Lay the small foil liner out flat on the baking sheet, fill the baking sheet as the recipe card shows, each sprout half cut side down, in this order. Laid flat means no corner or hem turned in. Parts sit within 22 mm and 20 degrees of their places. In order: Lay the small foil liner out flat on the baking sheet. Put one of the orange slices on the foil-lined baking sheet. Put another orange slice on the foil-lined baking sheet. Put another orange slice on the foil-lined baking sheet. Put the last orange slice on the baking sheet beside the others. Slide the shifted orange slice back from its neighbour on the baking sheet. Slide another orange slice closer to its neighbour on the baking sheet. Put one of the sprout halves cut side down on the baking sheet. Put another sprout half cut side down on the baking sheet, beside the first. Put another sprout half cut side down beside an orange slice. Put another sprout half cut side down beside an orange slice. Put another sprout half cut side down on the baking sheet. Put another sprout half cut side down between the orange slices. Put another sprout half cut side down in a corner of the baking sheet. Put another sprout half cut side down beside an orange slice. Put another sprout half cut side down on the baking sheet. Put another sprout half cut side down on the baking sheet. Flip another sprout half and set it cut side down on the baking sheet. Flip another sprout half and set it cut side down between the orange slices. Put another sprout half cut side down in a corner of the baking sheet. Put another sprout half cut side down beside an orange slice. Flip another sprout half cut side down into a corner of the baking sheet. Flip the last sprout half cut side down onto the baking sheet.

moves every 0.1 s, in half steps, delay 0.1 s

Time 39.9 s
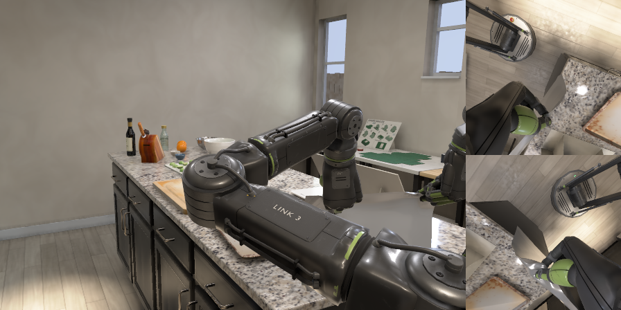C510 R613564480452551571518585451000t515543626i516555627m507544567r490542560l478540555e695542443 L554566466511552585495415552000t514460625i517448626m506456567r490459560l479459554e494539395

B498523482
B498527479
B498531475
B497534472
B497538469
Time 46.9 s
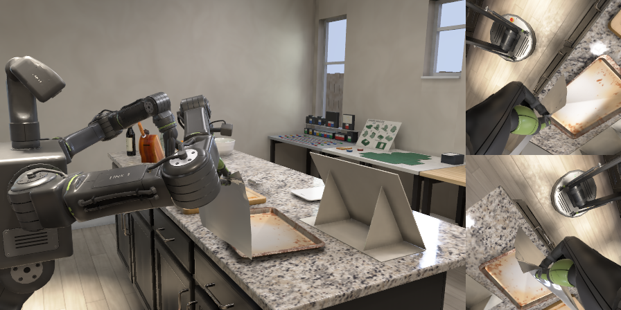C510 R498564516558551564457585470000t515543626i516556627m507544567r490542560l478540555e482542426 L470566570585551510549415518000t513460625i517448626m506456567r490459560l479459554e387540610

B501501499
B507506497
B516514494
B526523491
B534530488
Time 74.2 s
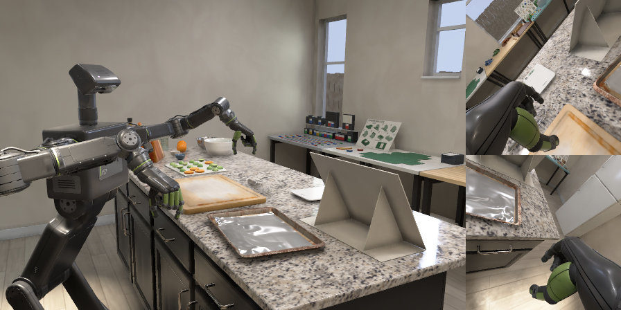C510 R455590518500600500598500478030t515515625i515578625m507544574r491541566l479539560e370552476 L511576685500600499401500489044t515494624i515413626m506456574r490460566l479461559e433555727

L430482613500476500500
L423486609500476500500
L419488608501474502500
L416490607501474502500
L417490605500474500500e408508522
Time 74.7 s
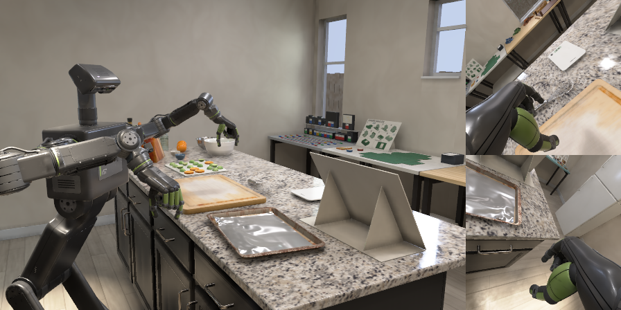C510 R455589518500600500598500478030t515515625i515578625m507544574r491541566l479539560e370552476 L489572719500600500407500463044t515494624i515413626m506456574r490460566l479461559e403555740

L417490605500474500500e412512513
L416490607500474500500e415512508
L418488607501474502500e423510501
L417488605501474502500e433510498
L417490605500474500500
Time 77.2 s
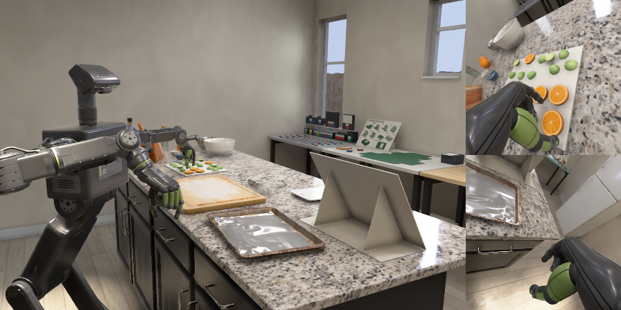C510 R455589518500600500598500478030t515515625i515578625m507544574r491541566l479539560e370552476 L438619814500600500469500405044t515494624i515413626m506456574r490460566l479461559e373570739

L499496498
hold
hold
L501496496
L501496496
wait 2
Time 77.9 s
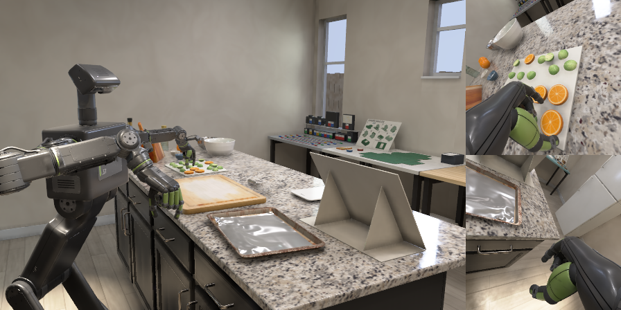C510 R455589518500600500598500478030t515515625i515578625m507544574r491541566l479539560e370552476 L438618814500600500469500405044t515494624i515413626m506456574r490460566l479461559e373570739

L490518503
L481536507
L485542506
L496534501
L501518498
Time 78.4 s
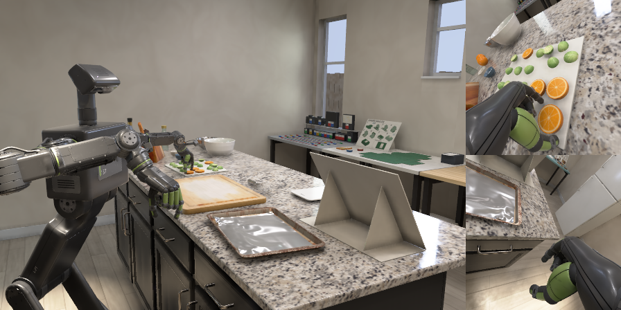C510 R455589518500600500598500478030t515515625i515578625m507544574r491541566l479539560e370552476 L435626815500600500469500405044t515494624i515413626m506456574r490460566l479461559e373571739

hold
Lt500489500i501512500
Li501512500
Lt500489500
Lt500490500i500511500
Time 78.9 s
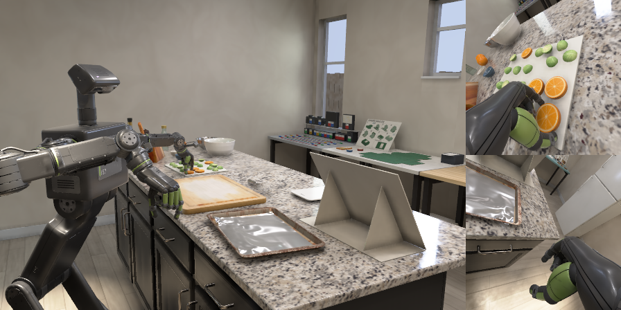C510 R455589518500600500598500478030t515515625i515578625m507544574r491541566l479539560e370552476 L435627815500600501469501405034t515487625i515419626m506456574r490460566l479461559e373572739

Lt500499500i500504500r500500499
L498504499t501495499i501508499m500500497r500500497l500500498
Lt501491498i502512498
Lt501491499m500500497r500500497l500500497
Lt500488499i501513499m500500497r500500497
Lm500500497l501499498
Li501513499m500500497r500500497l501499498
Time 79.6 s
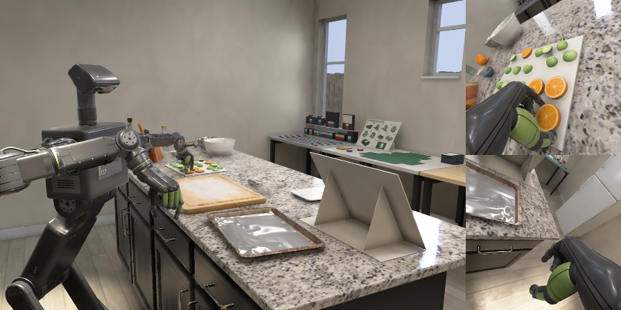C510 R455589518500600500598500478030t515515625i515578625m507544574r491541566l479539560e370552476 L435627815501600500469501405031t515485624i515421625m506456570r490460562l479461556e373572739

Lm500500497r500500497l501499498
hold
L499490496m500500497r500500497l500500498
L498466494
L509446473500504500500t501488498m500500497r499499498l500500498
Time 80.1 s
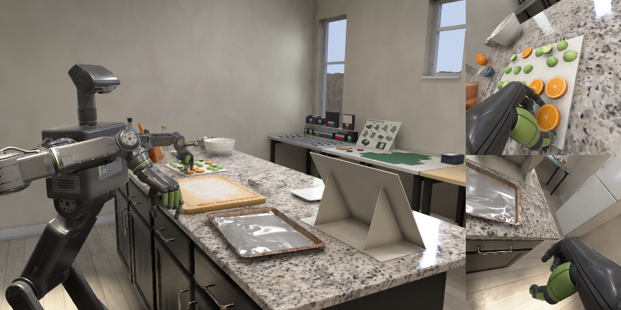C510 R455589518500600500598500478030t515515625i515578625m507544574r491541566l479539560e370552476 L435626815500600500469500405031t515485624i515422625m506456566r491460559l479459553e373572739

L523440433500512500500
L532454399500520500500e460502491
L539478383500524500500m500499499r500499499l500499499e463512488
L544492375500526500500
L545498373498528501500
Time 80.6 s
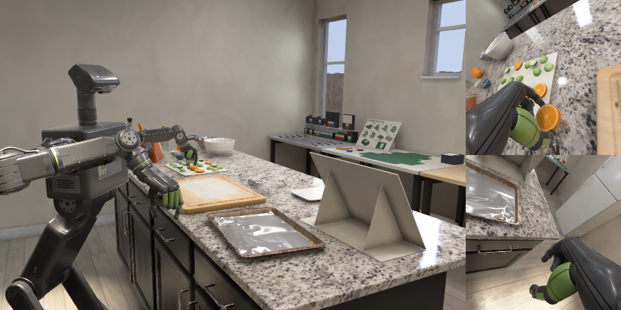C510 R455589518500600500597500478030t515515625i515578625m507544574r491541566l479539560e370552476 L445615790501600501453501412031t515485624i515422625m506455563r490459557l478459551e363571736

L545500373499530502500r500498499
L545498373500532500500e498502499
L545498373500534500500e504506501
L545498373498534501500e514504504
L545498375498534501500
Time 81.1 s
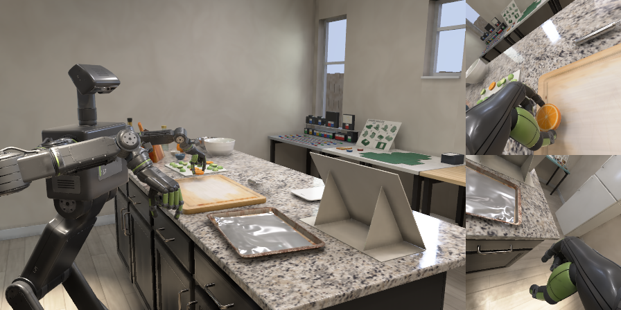C510 R455589518500600500598500478030t515515625i515578625m507544574r491541566l479539560e370552476 L456615759500600501431501427031t515484624i515422625m506455563r490457556l478458551e361571736

L545500375498536501500
L545500373498538501500e541490513
L543498373500538500500e549494513
L543496380500536500500e560488514
L543498380498538501500e568480514
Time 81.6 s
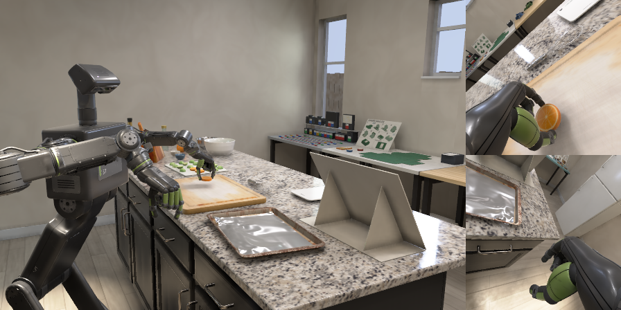C510 R455589518500600500598500478030t515515625i515578625m507544574r491541566l479539560e370552476 L468615725500600501411500455031t515484624i515422625m506455563r490457556l478458551e371569739

L543500380498538501500e581484508
L543498380499538498500
L541496382499536498500
L539498383500536500500
L539496383498536501500
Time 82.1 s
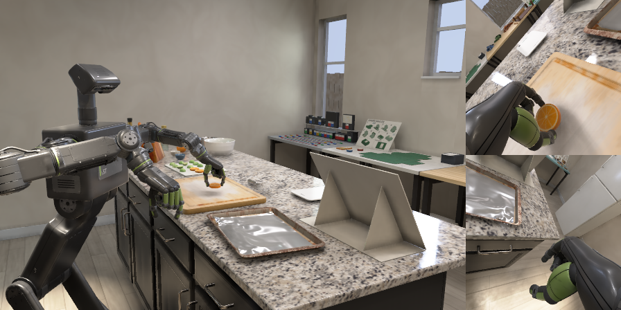C510 R455589518500600500598500478030t515515625i515578625m507544574r491541566l479539560e370552476 L480616693500600501401500488031t515484624i515422625m506455563r490457556l478458551e394563741

L539496383498536501500
L541496380499538498500
L541496380499538498500
L541498380499536498500e604472441
L542496376498538499500e603470429
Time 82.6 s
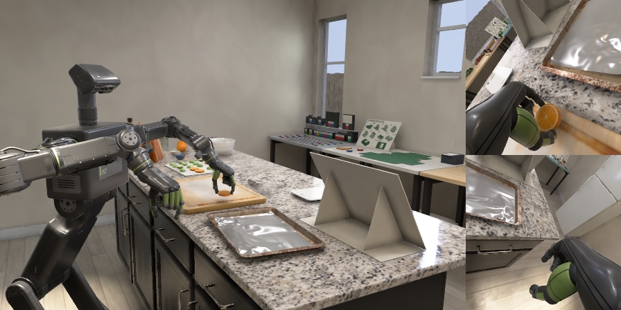C510 R455590518500600500598500478030t515515625i515578625m507544574r491541566l479539560e370552476 L491616661500600501403500523031t515484624i515422625m506455563r490457556l478458551e424555732

L542494376498538499500e593472424
L542496376499536498500
L542496378500534500500
L542494378498534501500
L542496378498532499500
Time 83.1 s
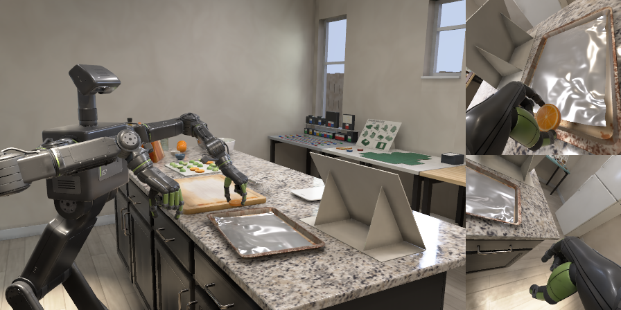C510 R455590517500600500598500478030t515515625i515578625m507544574r491541566l479539560e370552476 L504616627499600501416499554031t515484624i515422625m506455563r490457556l478458551e449548711

L543498380499530498500e555502395
L543496380499530498500e547506389
L544494377498530499500t502489499e539516383
L543498380498526499500e530528379
L543498382499524498500e519532370
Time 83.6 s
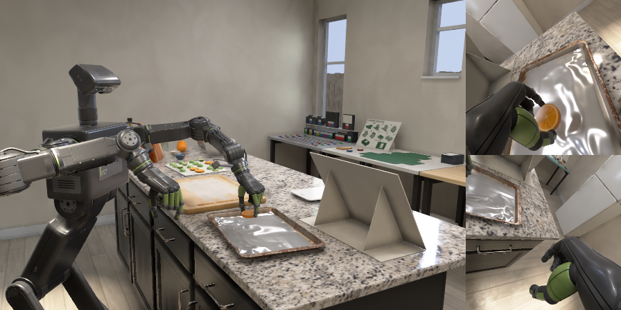C510 R455590517500600500598500478030t515515625i515578625m507544574r491541566l479539560e370552476 L516616593499600500435499576031t515485624i515422625m506455563r490457556l478458551e464550681

L538510393499522498500
L530534417498516499500
L521548450498510499500
L512548484
L505534503t500494499i500506499
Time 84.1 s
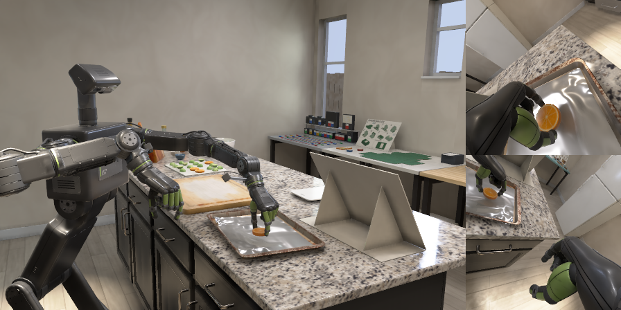C510 R455590517500600500597500478030t515515625i515578625m507544574r491541566l479539560e370552476 L524624570499600500447499585031t516485624i515422625m506455563r490457556l478458551e466561651

Lt499500500i500500501
Lt500502500i500498500
Lt500504500i500496500
Lt500506500i500494499m500501503r500501502l500501501
Lm500500506r500503503l500501504
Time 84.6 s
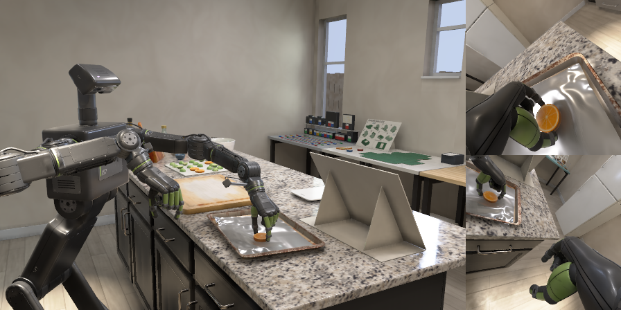C510 R455590517500600500598500478030t515515625i515578625m507544574r491541566l479539560e370552476 L524627570500600500447500585037t516489624i515418626m506455563r490457556l478459551e466564649

Lm500500506r500502506l500501503
Lt500501500i500499500m500500506r500501504l501501505
L497486503m500501505r500500503l500500503
L497468503m500501505r500500502l500500503
L497446503r500500502l500500502
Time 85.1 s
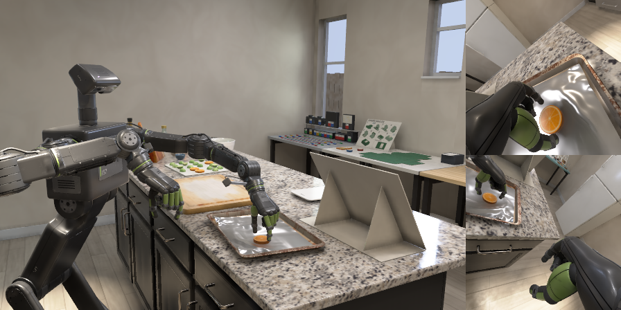C510 R455590517500600500598500478030t515515625i515578625m507544574r491541566l479539560e370552476 L524625570500600500447500585041t515492624i515415625m506456572r490459562l478460557e466564650

L497430503r500500502e502460501
L497430503r500500502
L497446505r500500502l500500501
L499468502r500500502
L499486502l500501501
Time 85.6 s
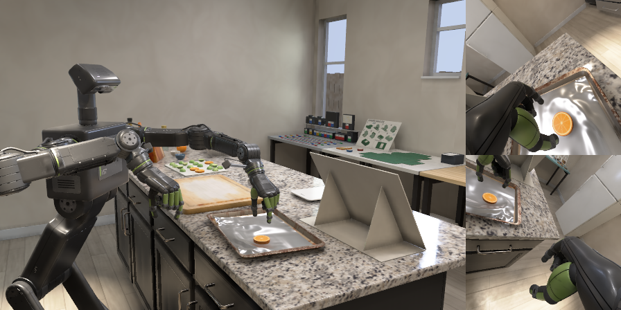C510 R455590517500600500598500478030t515515625i515578625m507544574r491541566l479539560e370552476 L524610570500600500447500585041t515492624i515415625m506457574r490460565l478460559e466555651

Ll501501501
hold
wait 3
L495498505
L496498507
hold
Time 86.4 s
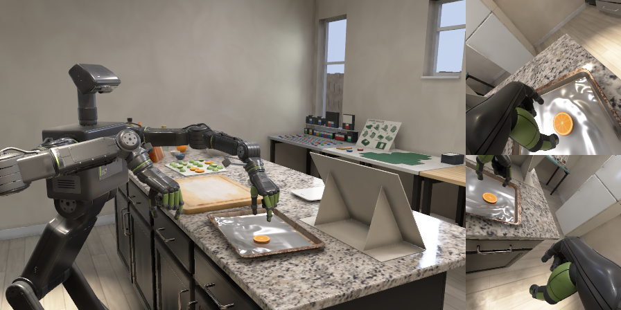C510 R455590517500600500598500478030t515515625i515578625m507544574r491541566l479539560e370552476 L524610570500600500447500585041t515492624i515415625m506457574r490460566l479461560e466555652

hold
hold
B496505494
B487515482
B478527468
B471536458
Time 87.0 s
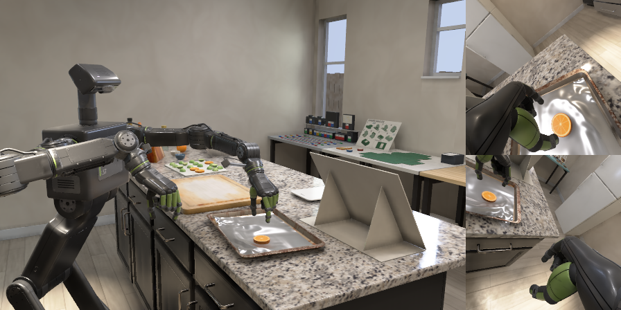C510 R452591517500600501597500475030t515515625i515578625m507544574r491541566l479539560e365552479 L522610569499600500449499586041t515492624i515415625m506457574r490460566l479461560e466554653

B468539454
L496496507 B471536457
B478528467
B488515482
hold
